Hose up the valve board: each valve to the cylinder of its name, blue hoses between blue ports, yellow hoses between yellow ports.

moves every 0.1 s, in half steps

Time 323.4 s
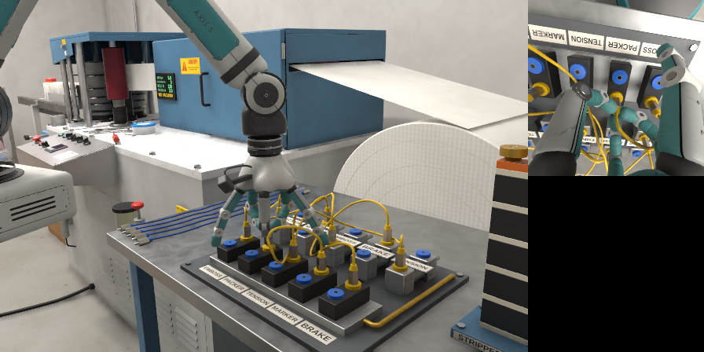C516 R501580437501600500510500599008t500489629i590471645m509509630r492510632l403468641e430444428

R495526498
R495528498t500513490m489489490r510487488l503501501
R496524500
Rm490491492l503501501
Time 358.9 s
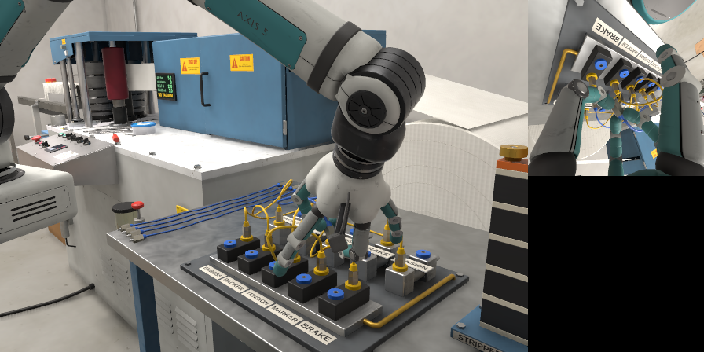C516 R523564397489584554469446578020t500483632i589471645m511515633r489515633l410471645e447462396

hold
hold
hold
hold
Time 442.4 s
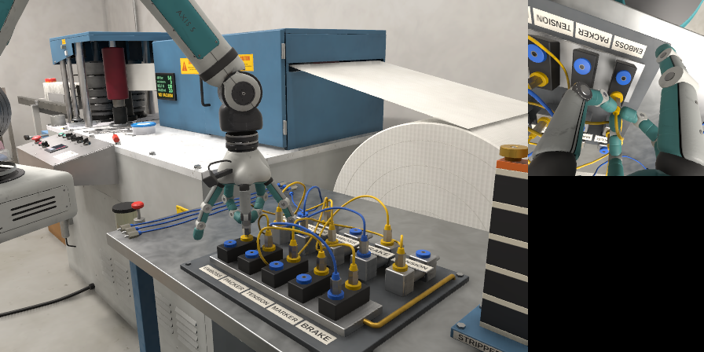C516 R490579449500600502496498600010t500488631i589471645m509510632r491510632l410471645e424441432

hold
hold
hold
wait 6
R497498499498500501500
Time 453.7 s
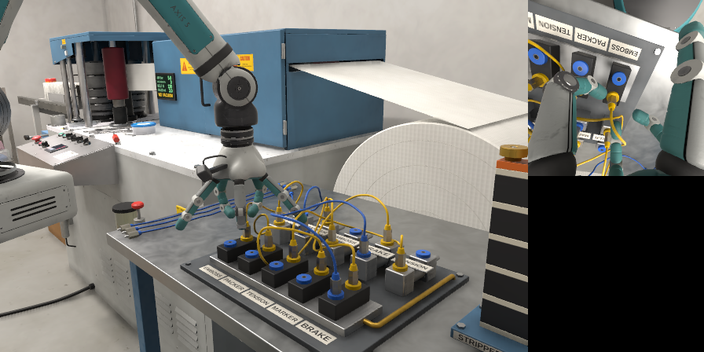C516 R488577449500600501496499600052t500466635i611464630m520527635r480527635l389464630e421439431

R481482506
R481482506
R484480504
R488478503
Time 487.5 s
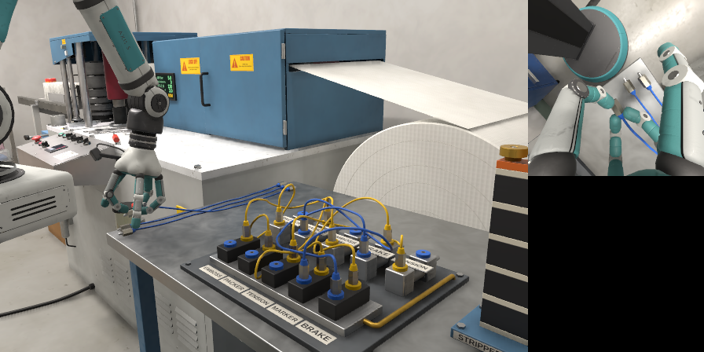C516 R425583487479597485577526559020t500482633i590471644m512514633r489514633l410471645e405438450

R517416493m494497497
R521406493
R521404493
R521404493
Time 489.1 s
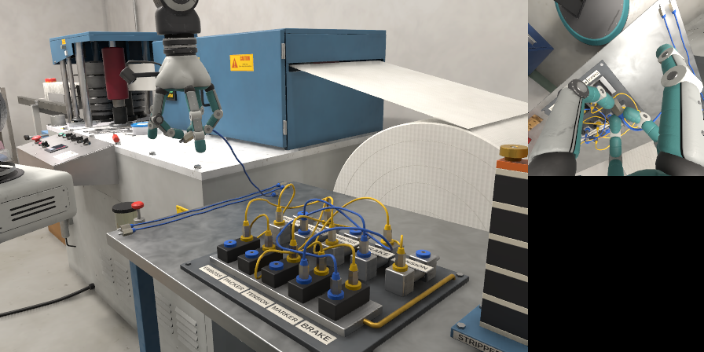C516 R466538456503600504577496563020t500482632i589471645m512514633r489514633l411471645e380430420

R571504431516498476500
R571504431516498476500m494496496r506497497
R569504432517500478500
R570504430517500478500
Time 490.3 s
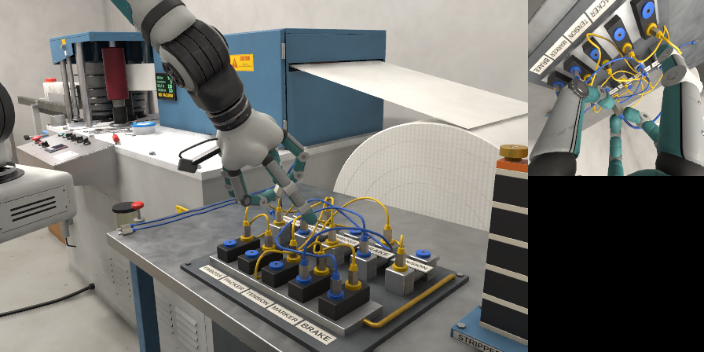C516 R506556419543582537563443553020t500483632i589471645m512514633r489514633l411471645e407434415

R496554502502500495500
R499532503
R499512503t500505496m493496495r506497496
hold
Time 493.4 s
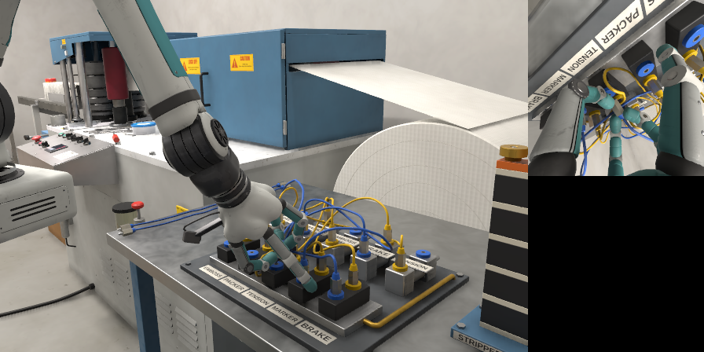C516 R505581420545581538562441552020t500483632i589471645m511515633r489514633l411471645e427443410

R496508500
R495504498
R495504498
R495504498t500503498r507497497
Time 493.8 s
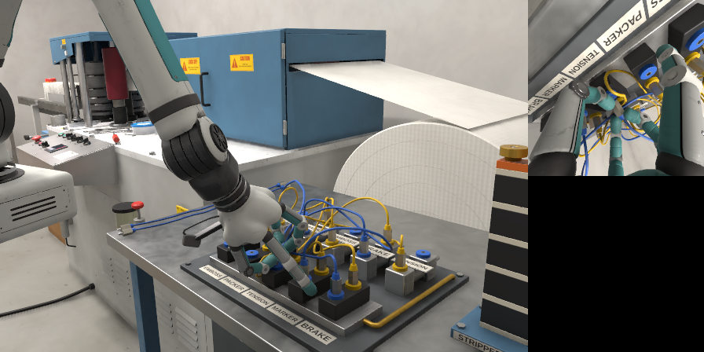C516 R505582420545580538562441552021t500484631i589471645m511516633r489516633l411471645e428443409

R494504496
Rt500502499r507496496
R492504497t500502498m496493496r505493495
R492504497
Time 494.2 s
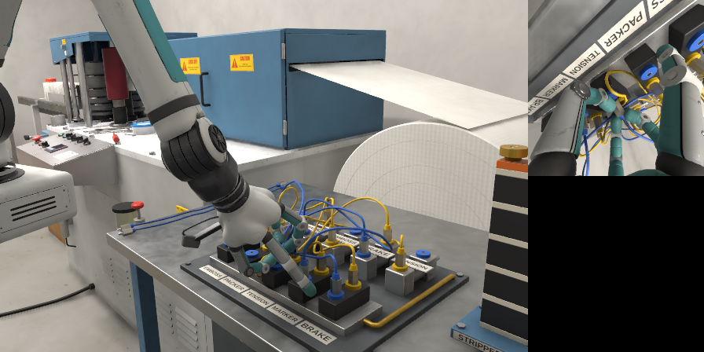C516 R505582420546580538561440552020t500486630i589471645m511517634r488516634l411471645e428443409

R491504495
R492504497
hold
R500500500500500500500m496494496
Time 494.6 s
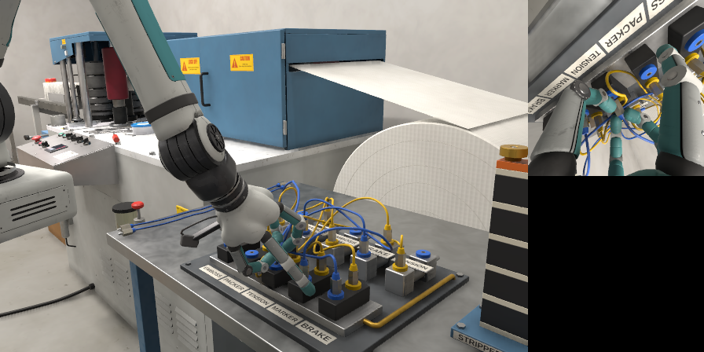C516 R505581419546580538561440552019t500487629i589471645m511516633r488516634l411471645e427443409

hold
hold
R496502500r504496497
hold
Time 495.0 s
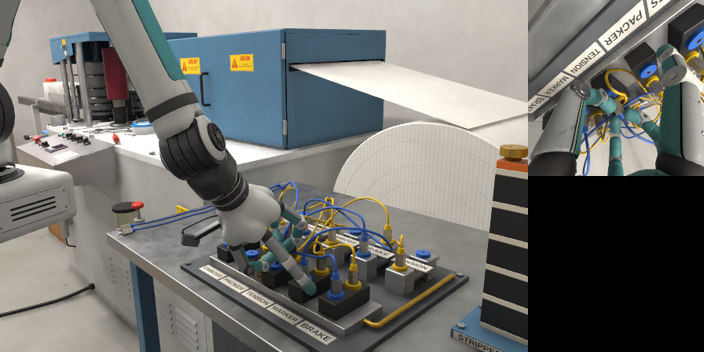C516 R505581419546580539561440552017t500487629i590471645m512514633r489513633l411471645e427443409

hold
hold
hold
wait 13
R492506497497500503500t500501500m495495496r505496496l499500500
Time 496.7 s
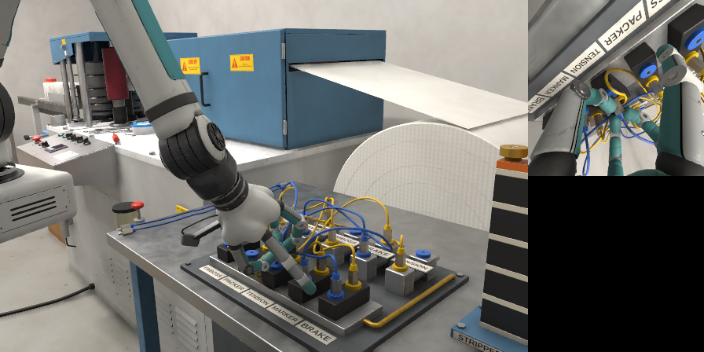C516 R505581419546580538561440552017t500487629i590471645m512514632r489513633l411471645e427443409

R489506494494500507500t500503498i500499500m494494494r506494494
R488506496493498509500t500504498m494493494r507493494
R490506498492498512500t500503498l501500500
R494504500487500516500
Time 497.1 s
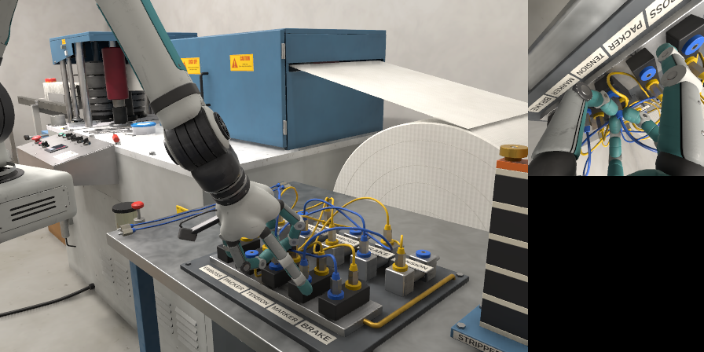C516 R503581418540585534565448555012t500490627i590470645m511512630r490512630l411471645e426442410

R496502502482500520500t500499500m494496497r505495497
R500502504481500523500t500497502i502500499m497499500r503498500l498499499
R502500506483500522500t500496503i506499497m498501501r502500501l493498497
R502500506482500520500i509497495l490497495
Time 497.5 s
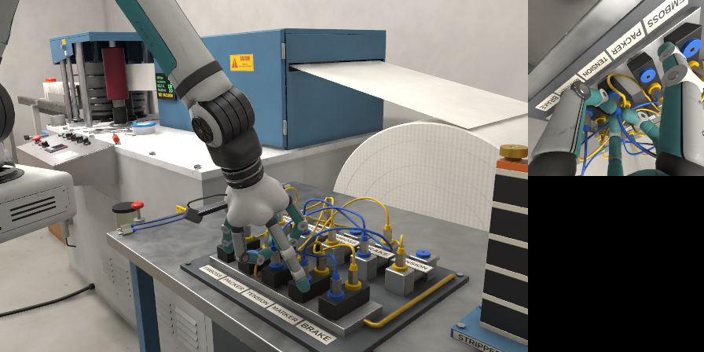C516 R503580418525594522572466561011t500487629i593470643m509511630r491509629l407470644e425441414

R502498504481500521500i510497495m499501501l490497494
R501496502481500521500t500500501i507497496m499500501
R500496500482500520500t500501500i504499498m499499500r501500501
R498498501482500520500t500502499i500500499m498498500r501499500l499500499
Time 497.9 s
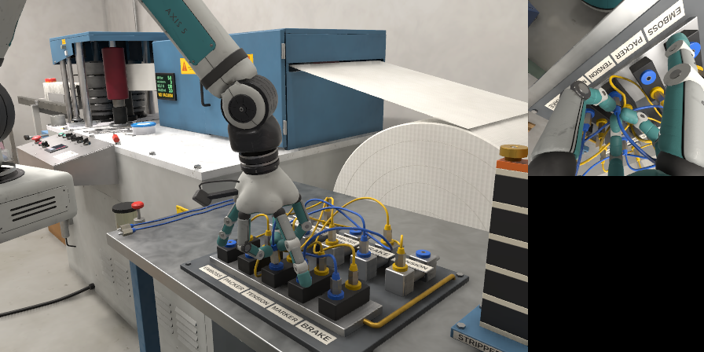C516 R503580418510599509575486564011t500486630i601467639m508511630r493510630l400467639e428442418

R497498499482500520500t500503498i499501501m498498499r502498499l501500501
R499498498487500516500t500503498i498501501m498498499r502498499l502501502
Rt500503499i497501502m498498499r502497499l503501502
R498498501498500501500t500503499i496501502m498497499l504501502
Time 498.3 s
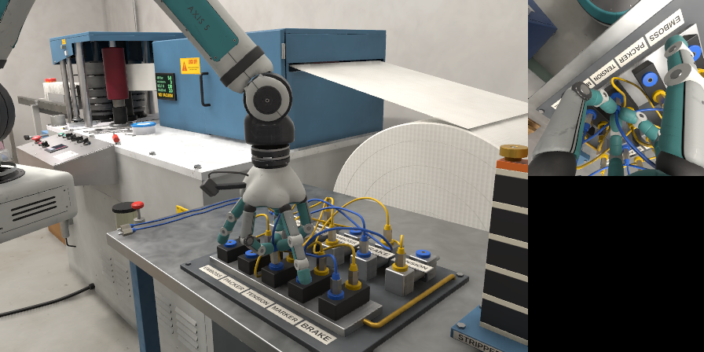C516 R503580418501600501576498565007t500488630i598468640m508510630r493509630l402468640e431444420

Ri496501502m497497498r503497498l503501502
R497500499t500504497i496501502m497496497r503496497l504501502
Rt500505497i496501502m496495497r504495497l504501502
Rt500506496m496495496r504495496
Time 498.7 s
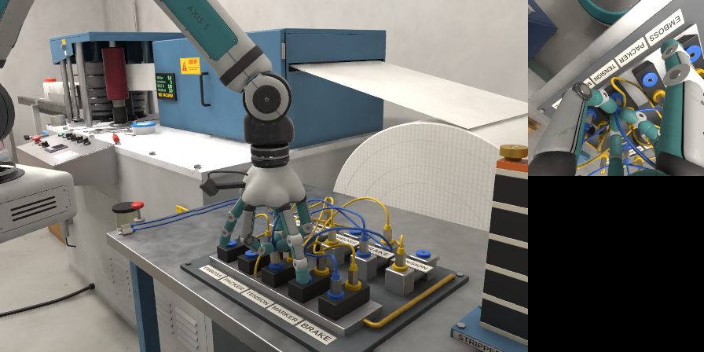C516 R503579418501600501576498565007t500488630i594469642m507509631r493509631l406469643e431444420

R500500500498500501500i501500500l499500499
R503502501497500503500t500507495i504499498m495494495r505494495l495499498
R503504501t500508495i506498497r505493495l494498497
R501506502t500508494m494493494r505493494l495498497
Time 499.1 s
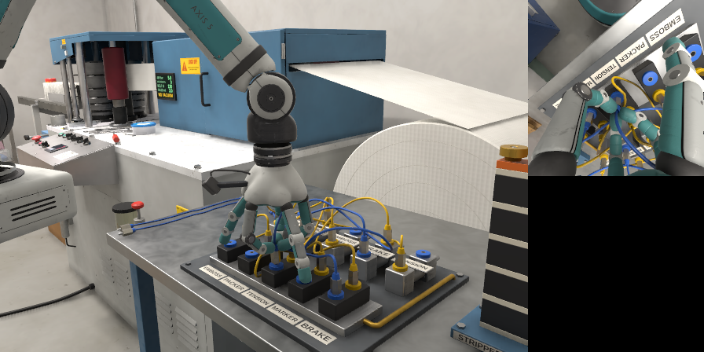C516 R503579418500600500576500565007t500489630i598468641m507509631r493509631l402468641e432444420

R500512500i503499498r506493494
R498516501
R496520500t500510493m493492493r507492493
R496524500
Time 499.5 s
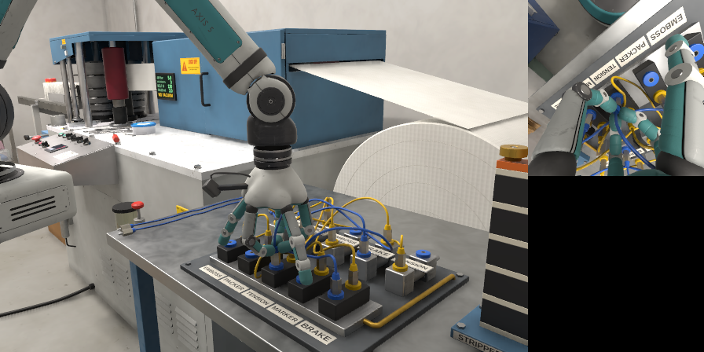C516 R503581418500600500576500565007t500488631i600468639m508509630r493508630l400467639e432445420

R496524500
R495526498t500511492m492491493r507491493l501500501
R495526498
Rt500512491i499500501m492490492r508490492
hold
Rt500513491i498501501m491489492l502501501
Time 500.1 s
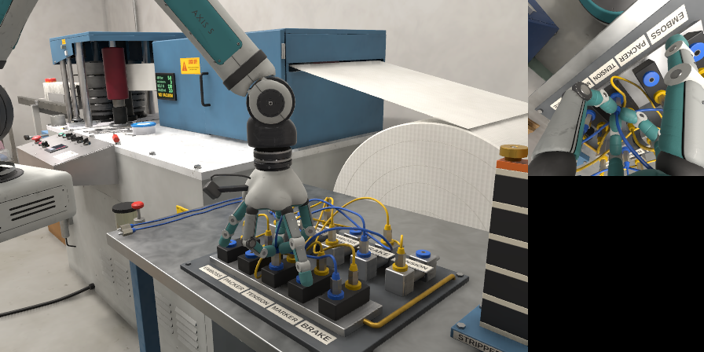C516 R504581418501600500576500565008t500488629i599468640m508510630r493509630l401467640e433445420

Ri498501501m491489491r509489491
R495516498
R496504500500500500500t500514490i499500501m491488491l501501501
R497500499t500514489i499500501m490488490r509488490
R497498499t500514488r509488489l501500501
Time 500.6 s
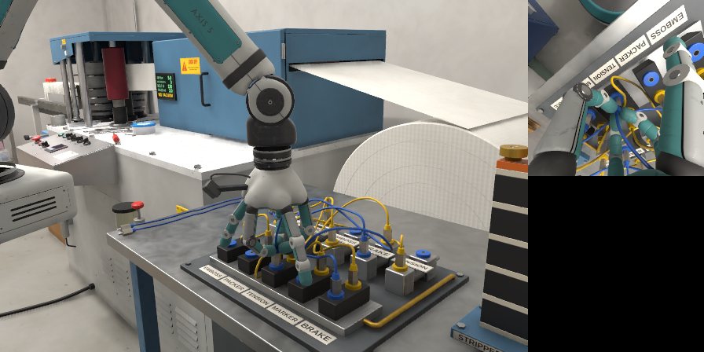C516 R503581418501600500576499565007t500489631i597468641m508510631r493509631l403469641e432445420

Rt500508493i502499499m494493494r506493494l498499499
Rt500491505i509497493m504507505r495507505l491497493
Rt500475511i512496491m514520511r485521511l485495489
Rt500470511i512496491m517524512r482525512l486496489
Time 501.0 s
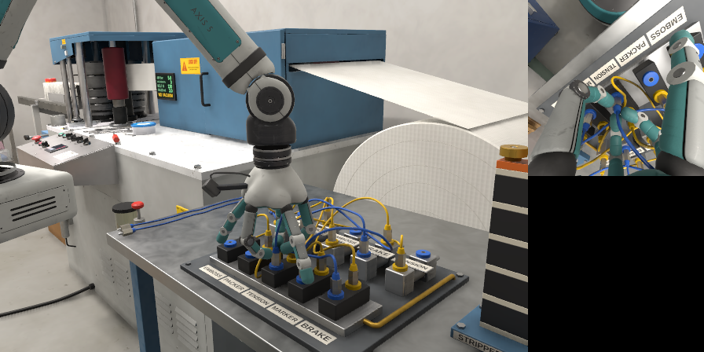C516 R503580418501600500576500565030t500475638i605466635m513518637r487518637l393465634e432444420

Ri509497492m518526511r482525510
Rt500491502m508511503r491513504
Ri503499497r494509502
Rm499499500
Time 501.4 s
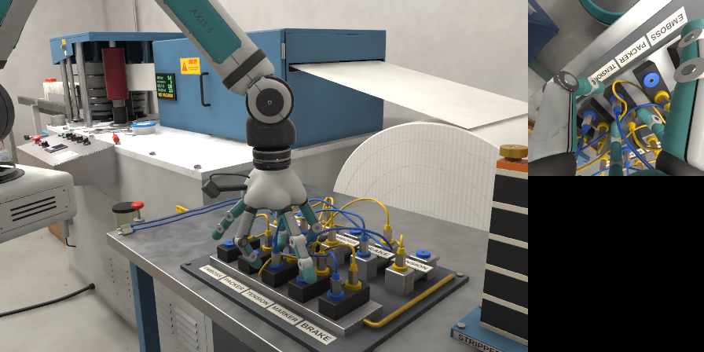C516 R503581418501600500576500565066t500461643i612463629m525534643r476534643l387464630e432445420

Rt500498501
Rm499499500
R500496500
R498496501r498502500
R498494501r499501500
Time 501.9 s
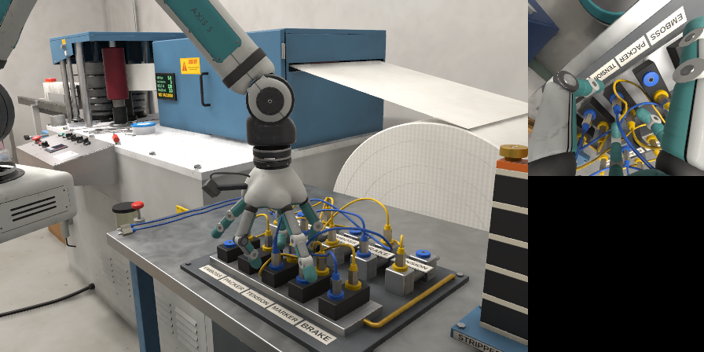C516 R503580418501600500576500565068t500459644i613463629m524533643r475536644l387464629e432444420

R496494502
R494492500r499500500
R492490501501500502500r500499500
R492484501
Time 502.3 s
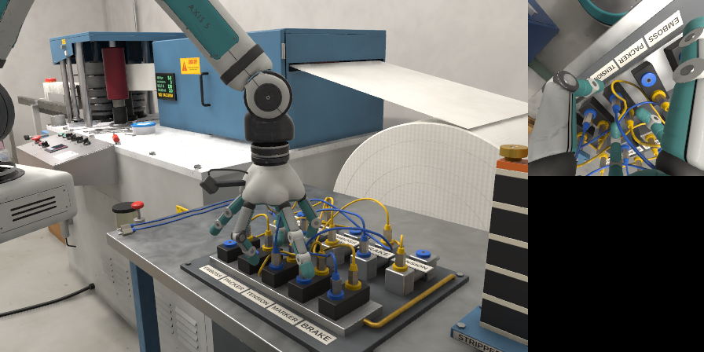C516 R502579419500600500576500565068t500459644i613463629m524533643r474535643l387464629e430444420

R492478501r501499500
R490476502r501499500
R491480504
R494478502r501499500
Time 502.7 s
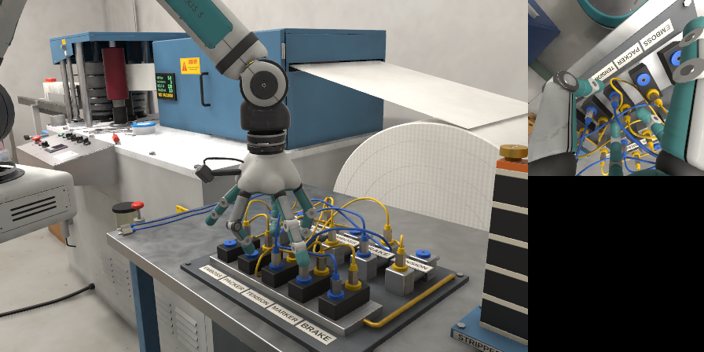C516 R501574419500600500576500565067t500459644i613463629m524533643r475534643l387464629e427441421

R496474500
R496468500
R498462501
R498456501
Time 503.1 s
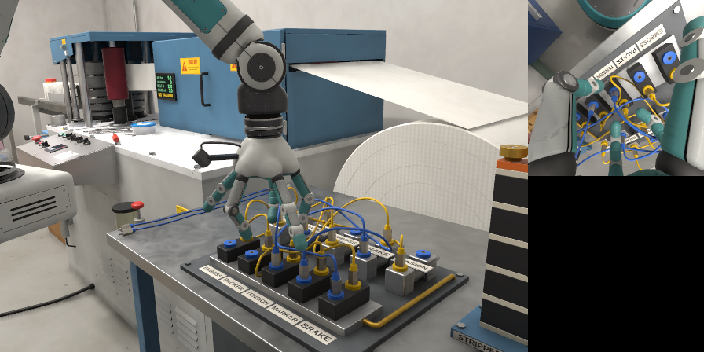C516 R500567419500600500576500565066t500459644i613463629m524533643r475533643l387464629e422439421

R500450500
R500444500
R497442499
R497446499
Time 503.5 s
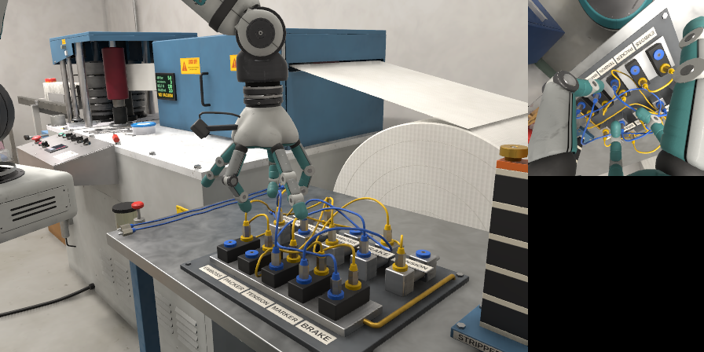C516 R500556419500600500576500565066t500459644i613463629m524533643r475533643l387464629e415436421

R498452501
R500462500
R500472500
R500484500
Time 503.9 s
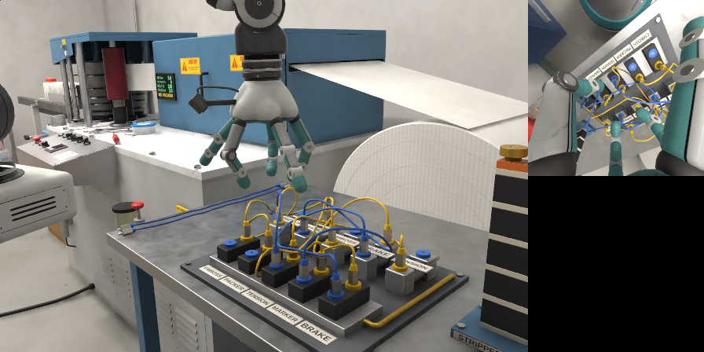C516 R500547419500600500576500565066t500459644i613463629m524533643r475533643l387464629e411435421

hold
hold
hold
hold
R499502533498510501500t500502497m498498497r502498497
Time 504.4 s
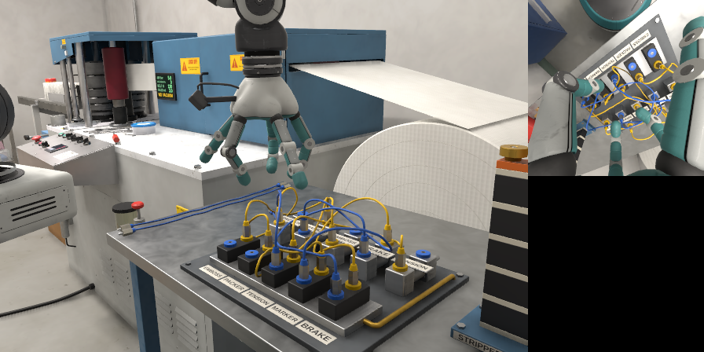C516 R500546420500600500577500564066t500459644i613463629m524533643r475533643l387464629e411435421

R501504569497522503500t500506493m496495493r504495493
R503506596497536503500t500509490m495492490r506493490
R504506613498550505500t500510492m495492492r506492492
R503506622499560507500t500510496i498501502m497496499r503496499l502500501
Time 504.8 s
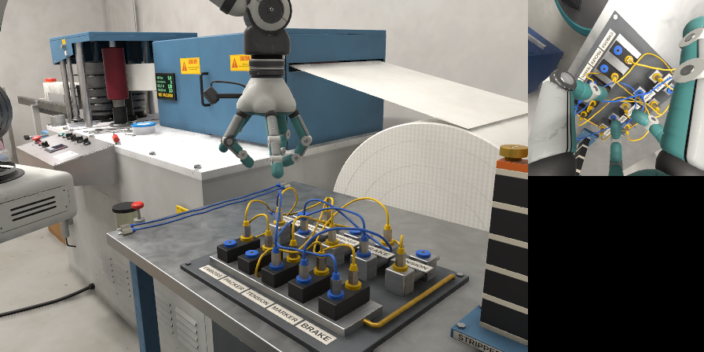C516 R501548443496600498593505537046t500469634i613463629m518525634r482525634l387464629e415436426

R504508624499566507500t500496503i500500501m500501499r500500499l500499500
R504508624499572509500t500497501m499499499r501499499
R505506621501576508500t500497498
R505506617503576507500t500504497m499498499r501498499
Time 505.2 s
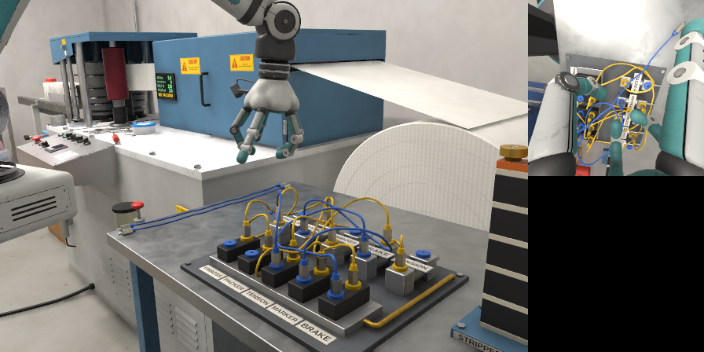C516 R502550470489599501598511482045t500468634i612464630m517524633r483524633l387463629e423441436

R503506616506576508500t500507496i499500500m496494496r504494496l501501501
R503506616506576508500t500515491i497501502m491487491r509487491l504502503
R503508616508576508500t500500499i501500498m500500501r500501500l500500499
R504514618509576505500t500497502i502499498m503504503r497504503l498500498
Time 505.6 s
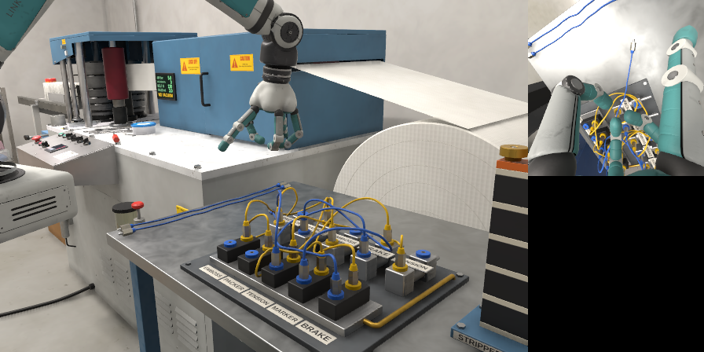C516 R503552497487598511571518432029t500476629i607465634m513518629r487518629l390464631e429446445

R503522616509574505500i506498495m505507505r495507505
R503542607510568504500l499500499
R504564592510560502500
R503588553507550501500
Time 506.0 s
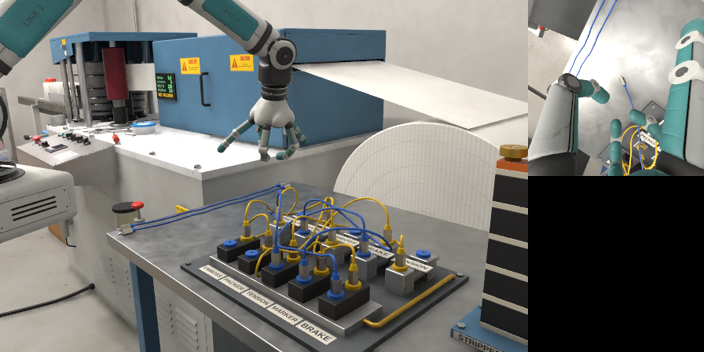C516 R503564520492597522530523408040t500471632i612463630m517523633r484523633l388464629e434453454

R500606515506538500500
R500600496506520498500
R500584494l500500501
R500562496
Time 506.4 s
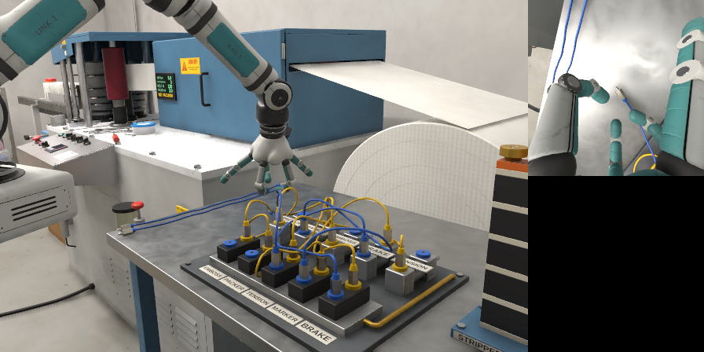C516 R503584520495597525518525405040t500471632i613463629m517523633r483523633l387464629e439461459

R501542497l500499500
R501520497
hold
Rl497499497
hold
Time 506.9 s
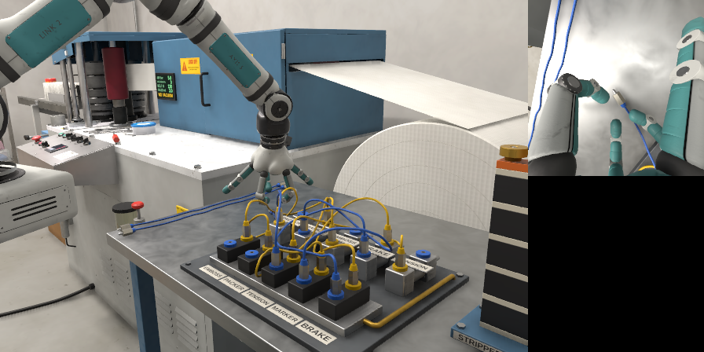C516 R504589520495597525518526405040t500471632i613463629m517523633r483523633l390464632e441463460

Rl496499496
hold
Rl498500498
R498498496
Rl497499497
hold
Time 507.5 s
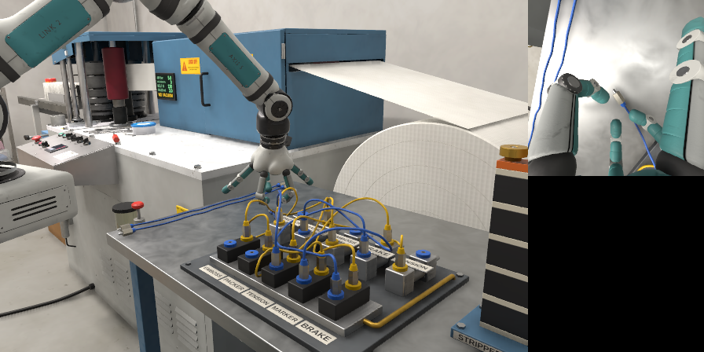C516 R504589520495597525518526405040t500471632i613463629m517523633r483523633l389464631e441463460

Rl497499497
hold
R497510499500502500500
R498532501
R500540500501502502500
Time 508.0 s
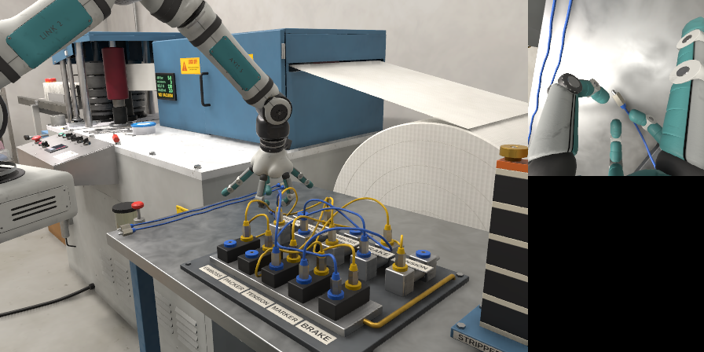C516 R503592520495597525518525405040t500471632i613463629m517523633r483523633l388464630e442465461

R500530500
R500516500
R499510498
R499506498t500504500m498497500r502497500l499500499
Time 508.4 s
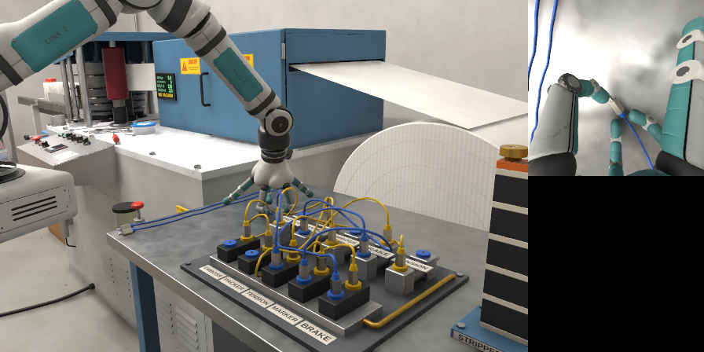C516 R504597520495597525517526405040t500471632i613463629m517523633r483523633l388464630e444468462

Rt500505500m497496500r503496500
R499500498t500505500m497496500r503496500
R499500498t500504500m497496500r503496500
Rt500504500m497496500r503496500
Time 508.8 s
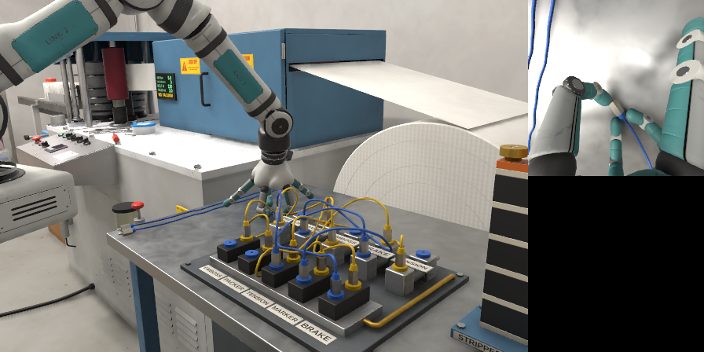C516 R504598520495597525517526405030t500477632i613463629m514519633r486519633l390464631e444469462

Rt500504500m497496500r503496500
R497494499t500504500m497496500r503496500
R497488499t500504500m497495500r503496500
R499474498t500500499m499499499r501499499
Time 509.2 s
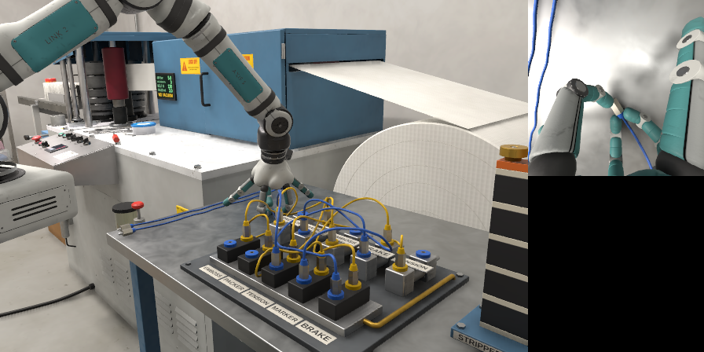C516 R504597520495597525517526405022t500481633i613463629m511515634r489515633l390464632e444468462

R500460500t500501498i498501502m498498497r502498497l499500499
R499454498t500504496i495502505m497497496r503497496l502501502
R499458498i494502505l505502505
R499472498t500505497i494502505m496497497l507502505
